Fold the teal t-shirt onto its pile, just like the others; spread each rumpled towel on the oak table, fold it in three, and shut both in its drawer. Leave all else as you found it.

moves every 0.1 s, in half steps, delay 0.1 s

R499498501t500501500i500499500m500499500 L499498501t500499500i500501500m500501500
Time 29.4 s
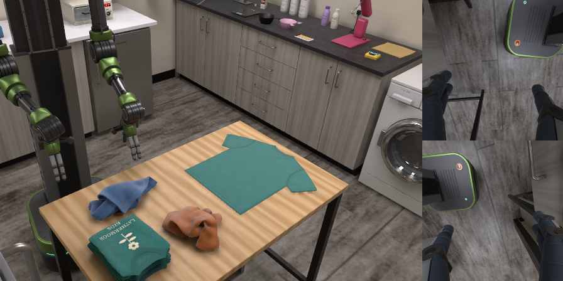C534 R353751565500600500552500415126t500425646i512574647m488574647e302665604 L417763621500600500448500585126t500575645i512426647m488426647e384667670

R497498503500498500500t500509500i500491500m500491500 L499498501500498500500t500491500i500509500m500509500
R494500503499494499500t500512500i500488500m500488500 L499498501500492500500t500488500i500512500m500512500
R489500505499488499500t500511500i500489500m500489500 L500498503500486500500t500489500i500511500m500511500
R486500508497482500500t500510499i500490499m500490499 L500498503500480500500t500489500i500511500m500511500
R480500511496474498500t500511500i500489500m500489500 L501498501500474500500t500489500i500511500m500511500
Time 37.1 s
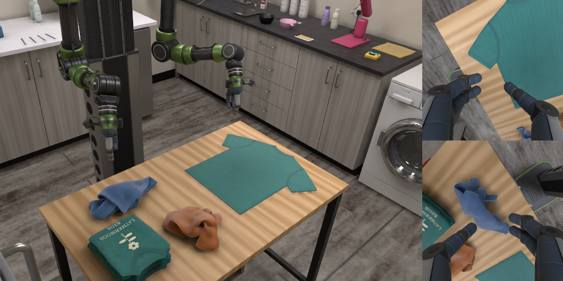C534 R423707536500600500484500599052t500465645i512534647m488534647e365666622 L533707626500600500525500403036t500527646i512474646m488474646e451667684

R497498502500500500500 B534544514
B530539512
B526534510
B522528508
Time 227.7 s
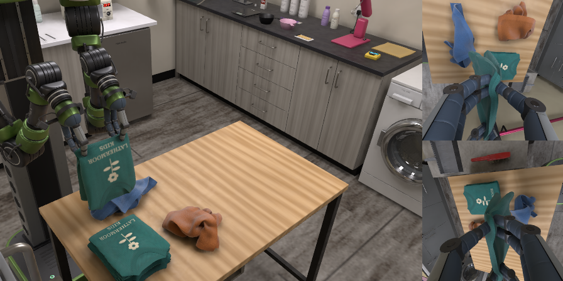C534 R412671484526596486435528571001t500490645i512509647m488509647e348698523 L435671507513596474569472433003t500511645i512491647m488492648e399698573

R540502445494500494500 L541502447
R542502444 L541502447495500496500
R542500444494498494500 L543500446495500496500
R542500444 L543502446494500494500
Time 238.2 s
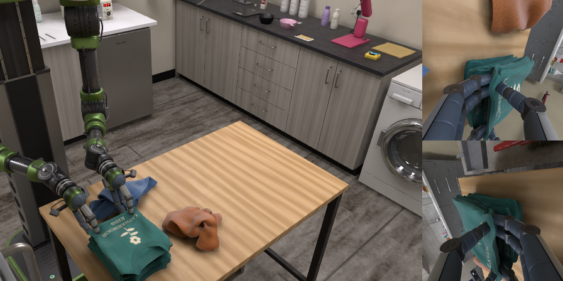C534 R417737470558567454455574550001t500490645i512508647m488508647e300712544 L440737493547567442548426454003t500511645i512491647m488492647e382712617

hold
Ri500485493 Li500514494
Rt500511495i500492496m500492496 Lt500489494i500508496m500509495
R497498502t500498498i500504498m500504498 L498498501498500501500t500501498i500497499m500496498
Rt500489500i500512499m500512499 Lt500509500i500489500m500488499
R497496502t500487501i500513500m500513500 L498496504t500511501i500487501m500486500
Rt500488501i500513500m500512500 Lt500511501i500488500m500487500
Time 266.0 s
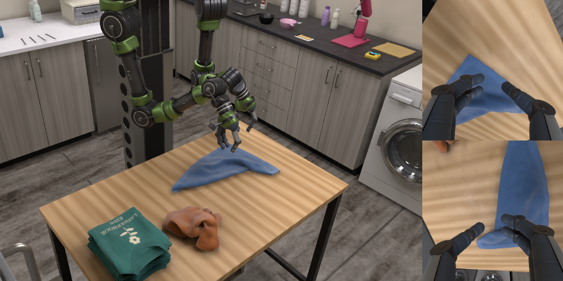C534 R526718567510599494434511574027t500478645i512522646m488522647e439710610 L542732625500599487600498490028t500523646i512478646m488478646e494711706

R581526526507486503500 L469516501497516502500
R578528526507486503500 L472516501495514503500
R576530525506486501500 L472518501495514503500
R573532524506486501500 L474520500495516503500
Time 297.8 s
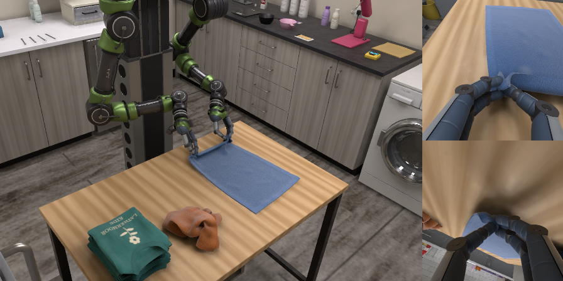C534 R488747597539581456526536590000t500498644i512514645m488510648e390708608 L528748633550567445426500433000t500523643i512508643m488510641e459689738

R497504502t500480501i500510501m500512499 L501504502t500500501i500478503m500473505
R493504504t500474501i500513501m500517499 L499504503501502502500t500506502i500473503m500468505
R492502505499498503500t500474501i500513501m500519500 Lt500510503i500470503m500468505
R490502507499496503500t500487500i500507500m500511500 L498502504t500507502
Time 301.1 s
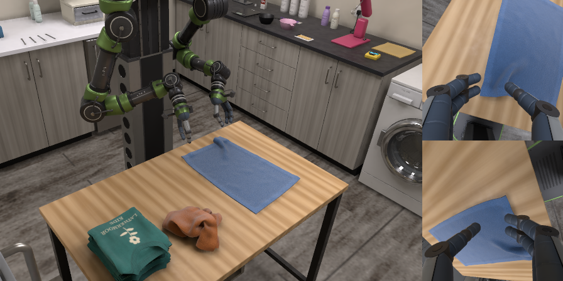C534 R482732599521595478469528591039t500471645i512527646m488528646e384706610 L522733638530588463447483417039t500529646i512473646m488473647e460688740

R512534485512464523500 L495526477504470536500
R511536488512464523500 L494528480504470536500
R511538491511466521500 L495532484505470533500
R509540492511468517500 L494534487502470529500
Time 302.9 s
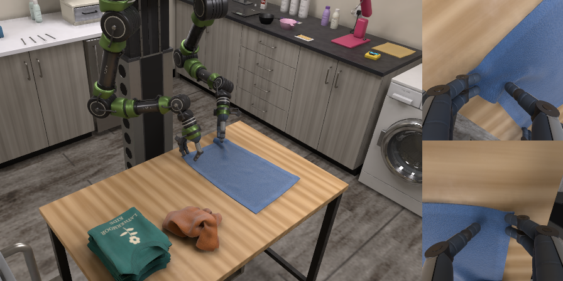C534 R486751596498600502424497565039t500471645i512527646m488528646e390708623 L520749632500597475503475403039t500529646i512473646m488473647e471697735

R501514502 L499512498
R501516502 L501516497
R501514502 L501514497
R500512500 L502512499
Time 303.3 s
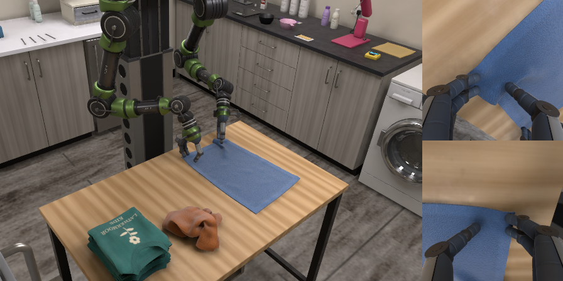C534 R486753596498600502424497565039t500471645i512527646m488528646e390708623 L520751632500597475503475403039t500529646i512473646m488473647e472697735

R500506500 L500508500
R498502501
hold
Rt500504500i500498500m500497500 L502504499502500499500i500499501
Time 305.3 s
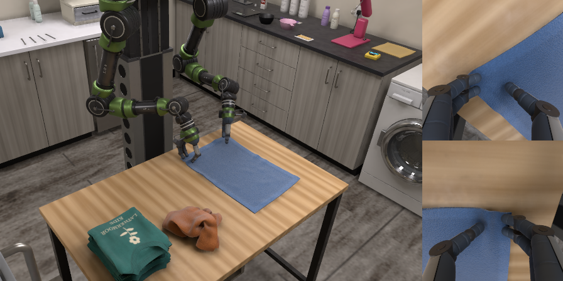C534 R484753595498600502424498565027t500478645i512522646m488522646e389708625 L526753636501600491503491400038t500529646i512473647m488473646e472700727

L502504499522500500500i500493501
L500504500514500500500
Lm500498501
Li500496501
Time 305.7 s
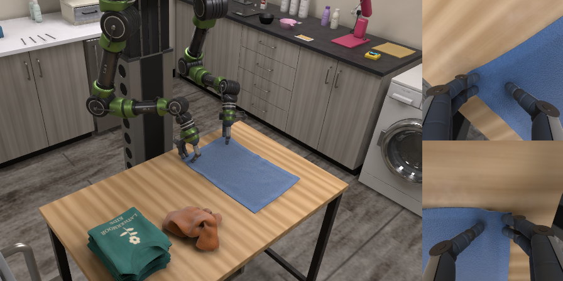C534 R484753595498600502424498565027t500478645i512522646m488522646e389708625 L526753636500600502503502400041t500529646i512470647m488470647e478704725

L499502503m500500501
Lt500499500i500499500m500501500
Li500501500
Li500502499m500501499
Lt500499499m500502499
R500504500 Li500503499
L500504500
R500506500 L500504500i500501500
L500506500t500496499i500503499m500504499
Lt500492499i500506499m500507499
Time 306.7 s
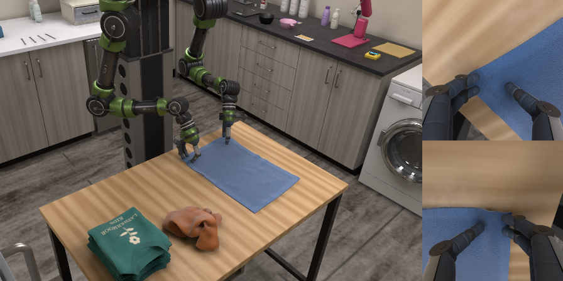C534 R484754595498600502424498565027t500478645i512522646m488522646e389708625 L526753636500600503503503400040t500528645i512471647m488472647e479704724

Lt500489497i500508498m500509498
Li500507499
Lt500494499m500504500
Rt500499501 Lt500499501i500502501m500501501
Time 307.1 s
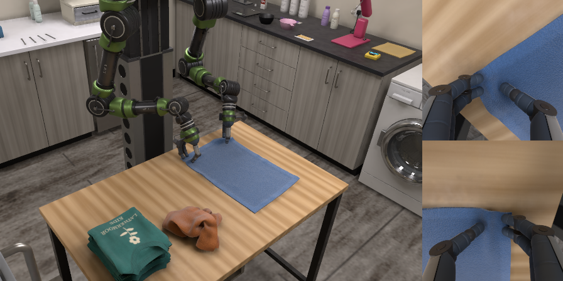C534 R484754595498600502424498565027t500478645i512522646m488522646e389708625 L526754636500600503503503400024t500520643i512478645m488480645e479704724

Li500500501m500499501
Lt500501501
hold
Lt500501501m500499501
Rt500501500i500499500m500499500 Lt500499500i500501500m500501500
Rt500506498i500495499m500495499 L500504500t500489497i500508498m500508498
Rt500512496i500490497m500490497 L501506497t500478490i500517494m500517494
Rt500516494i500487496m500487496 L500506496t500472485i500523491m500522491
R501504497m500489497 L500504496t500476487i500519492m500519492
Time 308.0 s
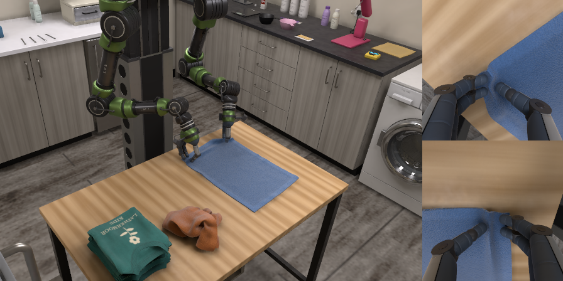C534 R484754595498600502424498565015t500485643i512517645m488517645e389708625 L526754636500600503503503400002t500508640i512488643m488489643e479704724

Rt500509497i500492498m500491498 L500502496t500484492i500514495m500516494
R503502498t500506499i500494499m500493499 L501502494
R502504499 L501504494
R502504499t500506498i500495499m500493498 L500504493t500483491i500515494m500517493
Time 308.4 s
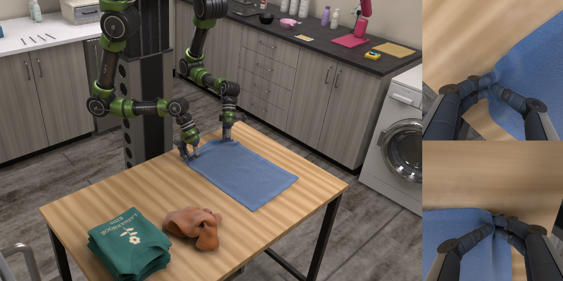C534 R485754595498600502424497565000t500493640i512510643m488510644e389708625 L526754636500600503503503400000t500505639i512491642m488490643e479704724

Rt500506498i500494499
R502506499 L500506493
R503506498i500494498m500493498 L500506493t500482490m500518492
Rt500507498i500493498m500492498 L500506493i500516493
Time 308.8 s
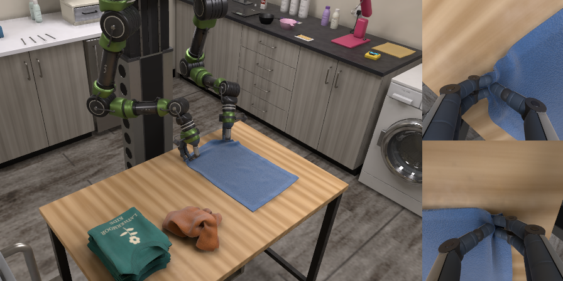C534 R485754595498600502424498565000t500493641i512509644m488510644e389708625 L526754635500600503502503400000t500505640i512492643m488490643e480704723

L500504493
R502504496 L500504493
Rt500507497i500492497m500491497 L501506494m500519492
Rt500508497
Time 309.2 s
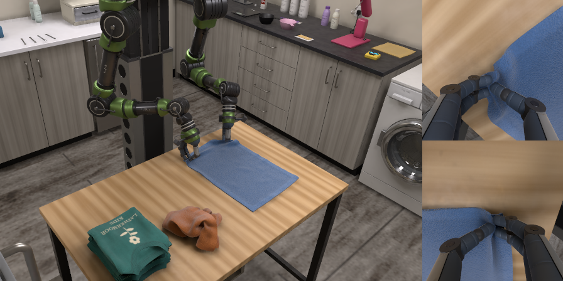C534 R485754594498600502424497565000t500494641i512509644m488510645e390708625 L526754634500600503503503400000t500505640i512492643m488490644e481705723

hold
L501504497t500481489
Rm500490497
Ri500491497
Li500517492
Rt500508496
Rm500490496
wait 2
R502498496501500502500 L502498496501500502500
R506490494502500503500 L506488494503500505500
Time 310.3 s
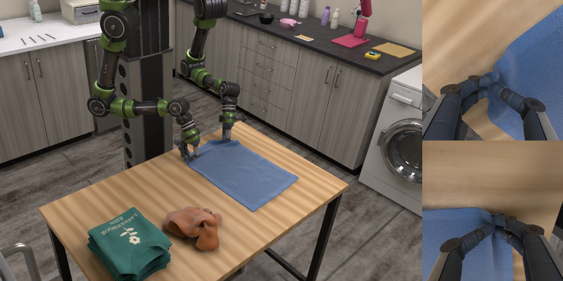C534 R485754594498600502424497565000t500494642i512509645m488509645e390708625 L526754634500600503503503400000t500505640i512492643m488490644e481705723

R508476490504500507500 L509474492504498507500m500520491
R511464488507502507500t500509496 L512462490507498510500
R514454489508502509500 L513452487507500510500
R515450486509502511500 L515450486508500512500t500480488i500517492
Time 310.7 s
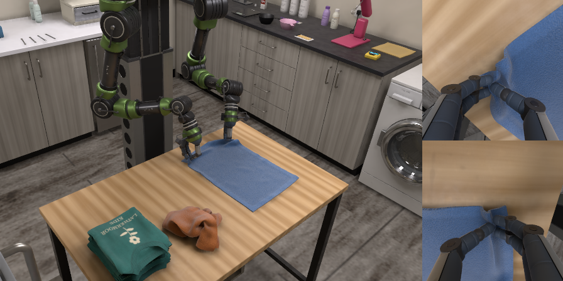C534 R486750593495600505424493565000t500494642i512509645m488508645e393709625 L527750632496600506503506400000t500505640i512492644m488491644e482706719

R516448485512502511500i500491497 L516448485511500514500
R519448481514502515500 L520448483514500515500
R520452480515502516500i500491496m500490496 L522450479515500516500
R523454476516502518500i500491496 L523454476516500518500
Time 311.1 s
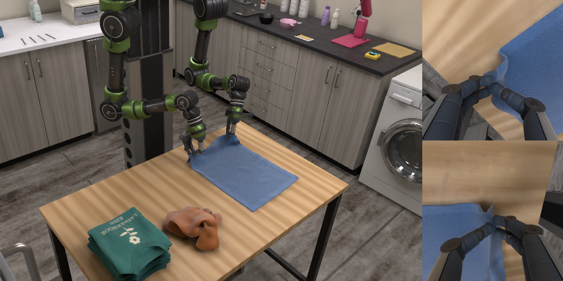C534 R489742590489599511426484565000t500494642i512508645m488508645e403711623 L530742630489599512502512401000t500505641i512492644m488491645e487710710

R526460474516502518500 L526460474516500518500
R528464473516504518500 L528466473518500517500
R531472470516504518500 L531472470518500517500m500520490
R533478467516502518500 L533478467518500517500
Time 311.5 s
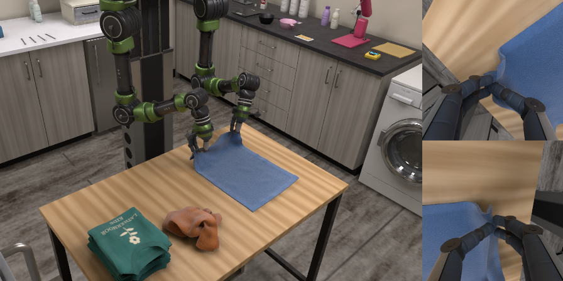C534 R493736586479596520429471564000t500494642i512508645m488508645e418712618 L534736626479596520501521402000t500505641i512492644m488491645e496712697

R535488466517502520500 L537488464519500519500
R537498462517502520500 L537496462519500519500
R539506461517502520500 L537506462519500519500
R539514461517502520500 L539514461519500519500
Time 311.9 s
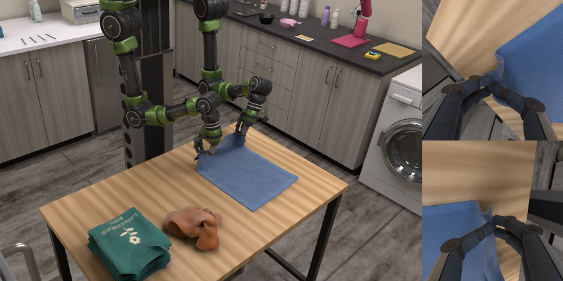C534 R499735581470591530434458562000t500494642i512508645m488508645e431711611 L539734620470590530498531405000t500505641i512492644m488491645e506712684

R537522462517502520500 L538522463519500519500
R535528463516502518500 L537528464516500518500
R532532465515502516500 L533532467515500516500
R530536469515502516500 L532536468514500515500
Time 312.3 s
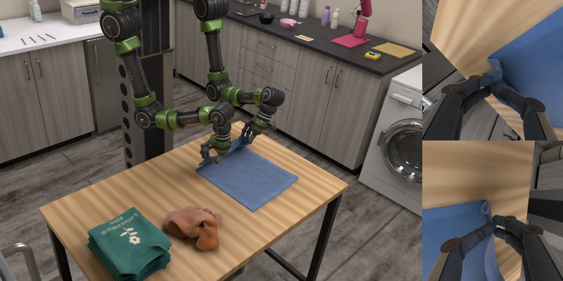C534 R504738575460583539440445558000t500494642i512508645m488508645e443708604 L545738614461583539494540409000t500505640i512492644m488491645e515710673

R528536473513502516500 L528536473513500513500
R523534476510502512500t500509496 L523534476512500511500
R519528481508502509500 L517528482511500510500
R513522487507502507500 L513522487507500507500
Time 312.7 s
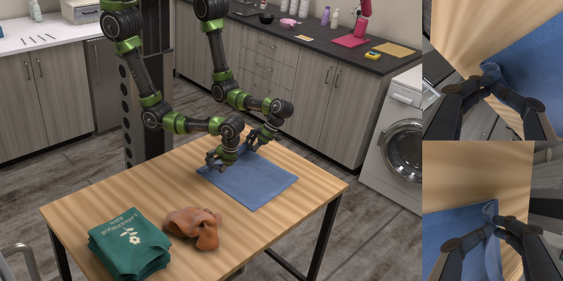C534 R509744570454576545446436554000t500494642i512508645m488508645e451704599 L550744610455577546491547412000t500505640i512492644m488491645e521707666

hold
hold
hold
hold
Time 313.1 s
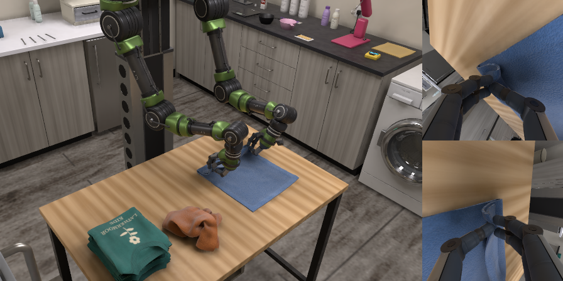C534 R510746569452574547448433552000t500494642i512508645m488508645e454702596 L551746609453574547489549413000t500504640i512492644m488491645e524705663

hold
R500500500
R500502500 L500500500t500481489
R502508499t500502499i500497498m500497498 L501506497t500490494i500509495m500511494
R502514496t500488503i500509501m500509501 L504514495t500508502i500493501m500495500
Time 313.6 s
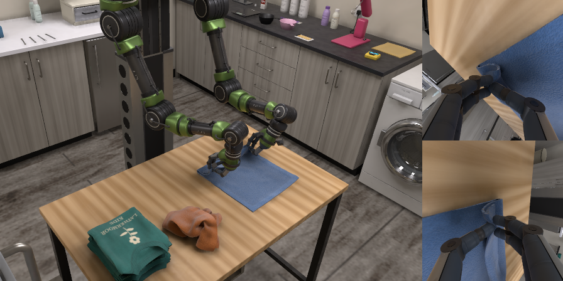C534 R510746569452574547448433553000t500494642i512508645m488508645e454702596 L551746609453574547490549413000t500504640i512492644m488491645e524705663

R506516494t500479503i500517501m500518501 L506516494t500522505i500482503m500483502
R506514494t500477503i500519501m500519501 L506514494t500525505i500480503m500481502
R504510495t500485502i500513501m500513501 L504510495
R502504496 L502504496t500508501i500493500m500493500
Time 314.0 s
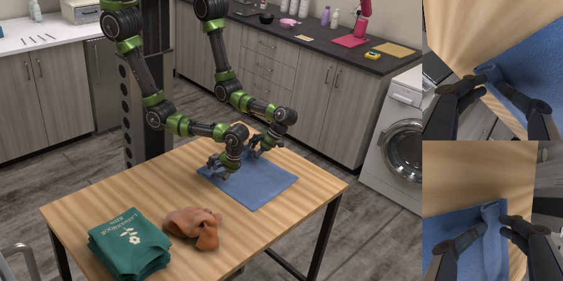C534 R511748568452574547448433552026t500478645i512521646m488521646e455702596 L552748608453574547489549413024t500521644i512479646m488480646e525704662

R502500496t500499500 L502502499i500498500m500498500
L502500499
R502500499 L502498499
R503500498 L502498496
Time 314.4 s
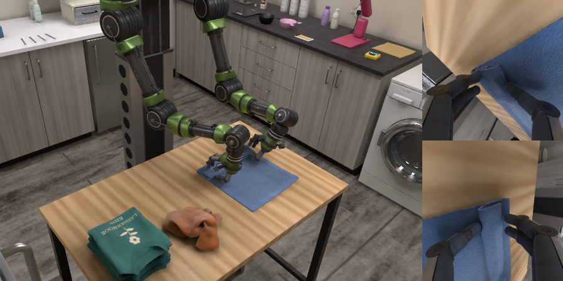C534 R512749567452574547448433552038t500472645i512527647m488527647e455701595 L553749607453574547490549413039t500529645i512472647m488473647e525704662

R504498495498500497500 L504498495499500498500
R506496494495500496500 L506498494498500497500
R510494489494500494500t500499500 L510494489494500494500
R513494487493500493500 L513492487493500493500
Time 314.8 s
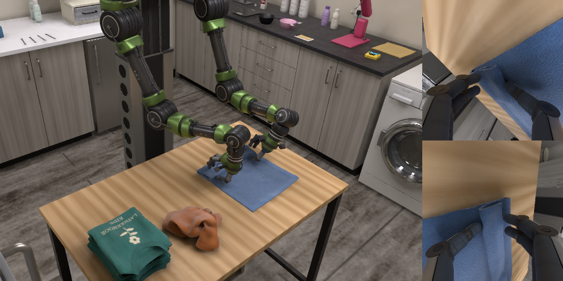C534 R513749567453575547447434553037t500473645i512527647m488527647e456701595 L554749606453575547490548413039t500529645i512472647m488473647e526704661

R515492483492500491500 L515490483492500491500
R515490483491500489500 L517488482491500489500
R514486484488500489500 L514486484487500487500
R510482489486500485500 L510482489486500485500
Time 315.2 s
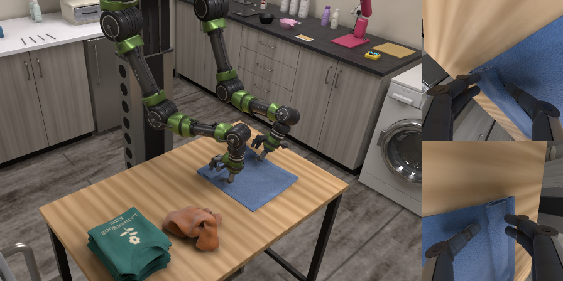C534 R515748564456579543444438556038t500472645i512527647m488527647e456701595 L556748604456579544492545411039t500529645i512472647m488473647e526703661

R507476493481500481500 L506478494482500483500
R505470497480500480500 L504472495480500480500
R503468498480500480500 L503470498480500480500
R502470499482500483500 L502470499481500481500
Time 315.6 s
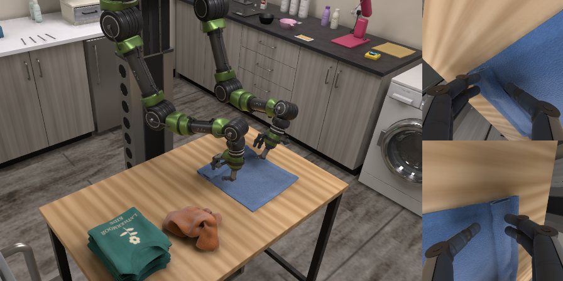C534 R517745562464586536439449561038t500472645i512527647m488527647e453703597 L558745602464586536496537407039t500529645i512472647m488473647e524705663

R500480500488500489500 L500478500
hold
hold
R497498499499500498500
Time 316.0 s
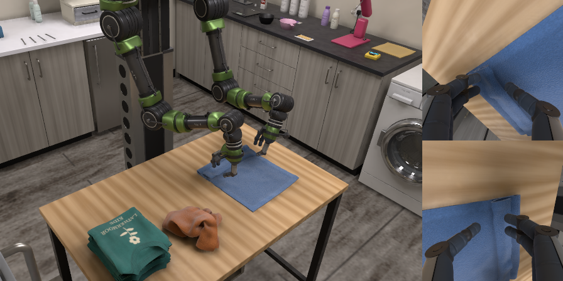C534 R518741562470591529436459565038t500472645i512527647m488527647e450704599 L559741601471591529498530405039t500529645i512472647m488473647e521706666

hold
L498498501
hold
hold
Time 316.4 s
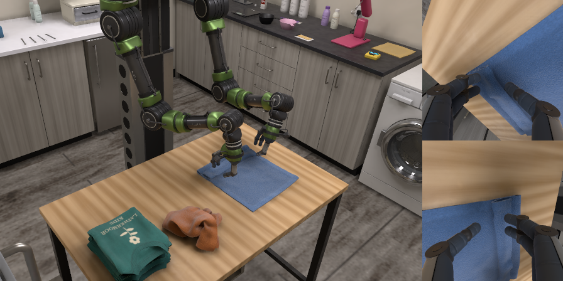C534 R518741562471591529436459565038t500472645i512527647m488527647e450705599 L559741601471591529498530405039t500529645i512472647m488473647e521706666

R498498501 L498498501
R497498502 L497498502
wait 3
L498498501
hold
hold
R494498506495500496500 L489498498496506498500t500508500i500492500m500491500
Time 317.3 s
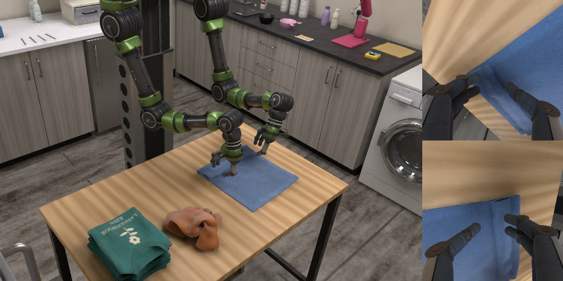C534 R517741562471591529436459565038t500472645i512527647m488527647e450705599 L559741601471591529498530405039t500529645i512472647m488473647e521707666

R491496513491498489500 L479496497492514498500t500517500i500483500m500483500
R488494518486498485500 L468496495489520498500t500524500i500476500m500476500
R485494521484498482500 L462496493486526500500t500520500i500480500m500480500
R484494523481498481500 L461496494486528500500
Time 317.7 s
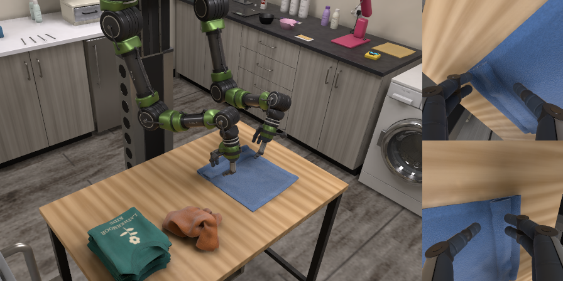C534 R517741563476594524433466566038t500472645i512527647m488527647e447706602 L556741601474593527492526404074t500546646i512455647m488455647e520707667

R484498523480498480500 L459500496484530498500
R485500521480498480500 L460500497484530498500
R485500521481498479500 L461502499483528499500
R485500521481498479500 L462502501483528499500
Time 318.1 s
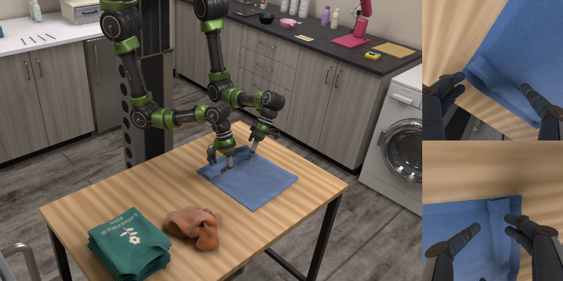C534 R515741566486598513430481568038t500472645i512527647m488527647e438710608 L550741600479595523476518405090t500554646i512447647m488447647e516708669

R485502521481498479500 L464504504484528501500
R487504520480498480500 L466506506486530500500
R487506520480498480500 L465510508488530500500
R489508519480498480500 L466512510490528499500
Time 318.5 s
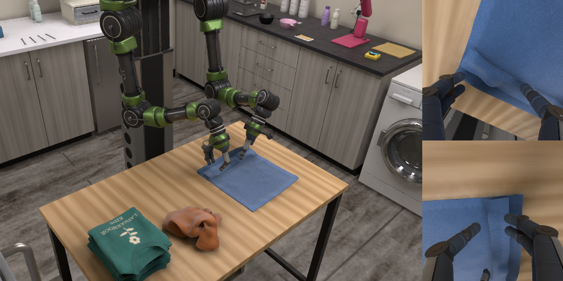C534 R513741569497600502427496569038t500472645i512527647m488527647e428712613 L544742600482597518461510408091t500555646i512447647m488447647e513710673

R489510519481498479500 L465514513493528500500
R488512518483498480500 L466516517493528500500
R489516516483498480500 L465518520493528500500
R491516515484498482500 L468518521493526500500
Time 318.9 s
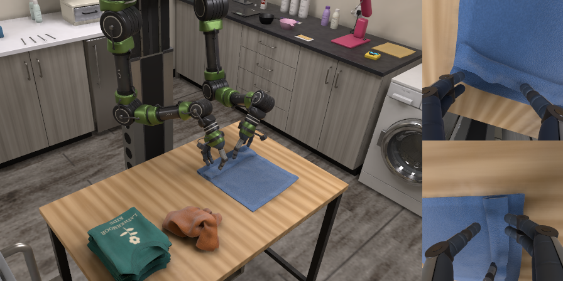C534 R512743572508599492427511568038t500472645i512527647m488527647e418712618 L539744602485597517447506415091t500555646i512447647m488447647e510711676

R493516514485498484500 L473518520493522500500
R493512512487498487500 L479516519494518499500
R495510510491498489500 L484512515496514500500
L488506510497510499500
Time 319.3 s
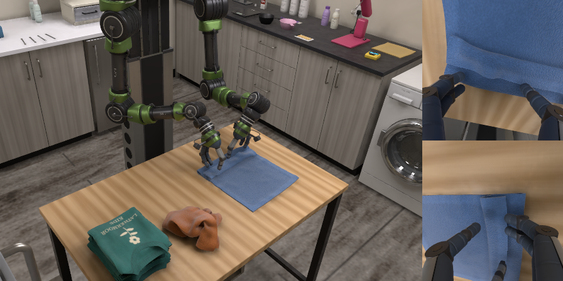C534 R511746573517597484428523565038t500472645i512527647m488527647e409712621 L535747605487598515438504422091t500555646i512447647m488447647e507711680

R498504504497500495500
hold
L498500501
hold
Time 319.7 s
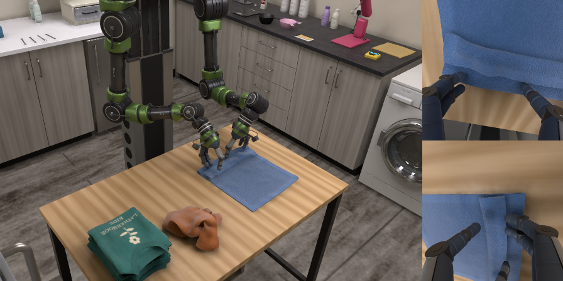C534 R511746574519597483428526565038t500472645i512527647m488527647e407712622 L534748606488598514435503424091t500555646i512447647m488447647e506712681

hold
R497502502 L496504505
R495508503 L492508510
R494510506 L490512511
R496510505 L493512507
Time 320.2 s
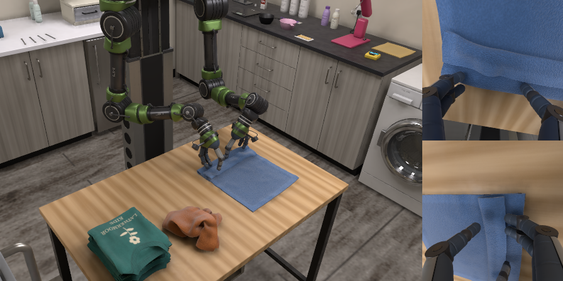C534 R510747574519597483429526565038t500472645i512527647m488527647e406712622 L533749606488598514435503424091t500555646i512447647m488447647e506712682

R498510501 L497510502
R502508499 L500508500
R504506495 L504504495
R509502492 L511502491
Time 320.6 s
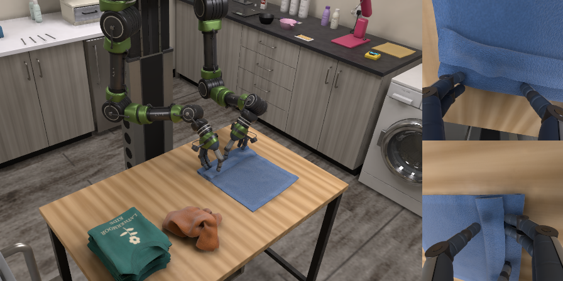C534 R510749574519597483429526565038t500472645i512527647m488527647e405712622 L533750607488598514435503424091t500555646i512447647m488447647e505712683

R513500487 L516500485
R517498482 L520500480
R519498481 L523498476
R520500480 L523500476
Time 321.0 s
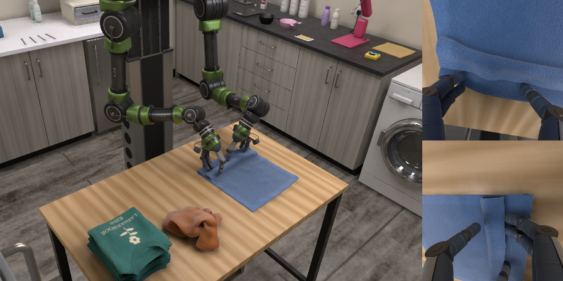C534 R512749572519597483428526565038t500472645i512527647m488527647e408712621 L536751604488598514435503424091t500555646i512447647m488447647e507712681

R522500479 L524498478
R522500479 L522500479
R522498479 L522500479
R522500479 L524500478
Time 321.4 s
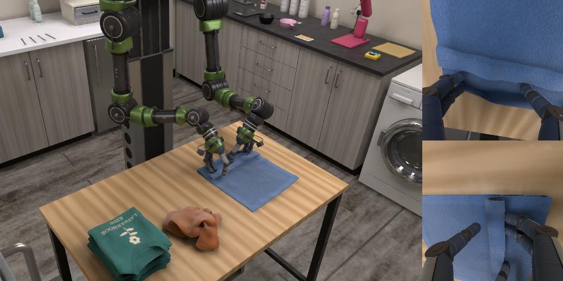C534 R516749568519597483428526565038t500472645i512527647m488527647e412712620 L539751600488598514435503424091t500555646i512447647m488447647e510711676

R523500476 L524500478
R523500476 L525500477
R523500476 L524500478
R524498478 L523498476
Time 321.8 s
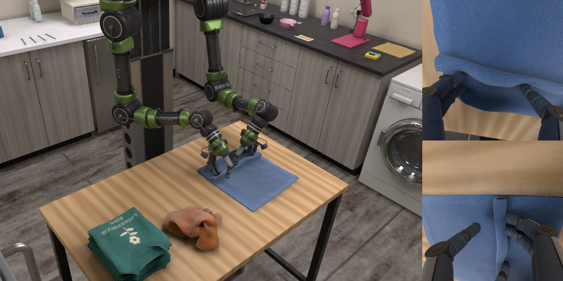C534 R520749565519597483428526565038t500472645i512527647m488527647e417712618 L543751596488598514435503424091t500555646i512447647m488447647e513710672

R524498478 L523498476
R524498478 L523498476
R524500475 L524500478
R524500475 L524500478
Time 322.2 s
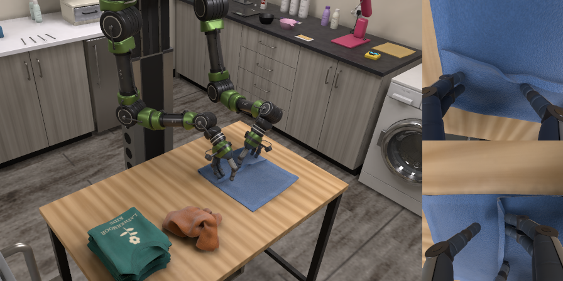C534 R524749561519597483429526565038t500472645i512527647m488527647e421712616 L547751592488598514435503424091t500555646i512447647m488447647e516708668

R524498475 L524498475
R524498475 L526498474
R528496473 L528496473
R529496472 L529496472
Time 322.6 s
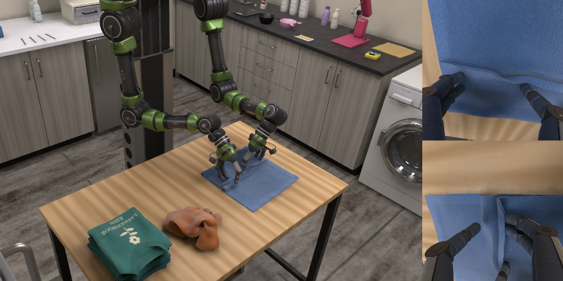C534 R528749557519597483429526565038t500472645i512527647m488527647e426712614 L551751588488598514435503424091t500555646i512447647m488447647e519706664

R531492470 L530492469
R531486470 L530486469
R531480470 L531480470
R528474470 L529474472
